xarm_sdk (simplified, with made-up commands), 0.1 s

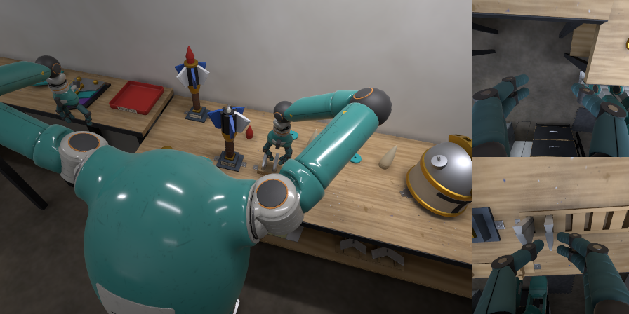R 441 -192 100, -1 0 -100, 0 -100 0, 20, tips 0 -19 146, 12 18 147, -12 17 146. L 333 574 197, 1 0 -100, 0 -100 0, 68, tips 0 43 146, 12 -42 147, -12 -42 147. Base. Camera -277 -239 948, 62 18 -77, 28 -96 0
right.set_servo_cartesian([440.9, -191.8, 100.4, 180.0, 0.7, 0.0])
right.set_gripper_position(132)
right.move_thumb(0.0, -19.0, 145.9)
right.move_index(11.5, 18.0, 147.1)
right.move_middle(-11.5, 17.3, 146.3)
left.set_servo_cartesian([332.9, 573.6, 197.4, -179.8, -0.6, 0.1])
left.set_gripper_position(457)
left.move_thumb(0.0, 43.0, 145.9)
left.move_index(11.5, -41.9, 146.6)
left.move_middle(-11.5, -41.9, 146.6)
base.move(0.0, 0.0, 0.0)

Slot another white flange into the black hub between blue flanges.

right.set_servo_cartesian([440.9, -191.8, 81.4, 180.0, 0.6, 0.0])
right.set_gripper_position(136)
right.move_thumb(0.0, -19.8, 145.9)
right.move_index(11.5, 18.1, 147.1)
right.move_middle(-11.5, 17.4, 146.3)
left.set_servo_cartesian([332.9, 573.9, 197.4, -179.8, -0.7, 0.1])
left.set_gripper_position(455)
left.move_thumb(0.0, 43.3, 145.9)
left.move_index(11.5, -42.3, 147.0)
left.move_middle(-11.5, -42.3, 147.0)
base.move(-0.2, -0.1, 0.0)
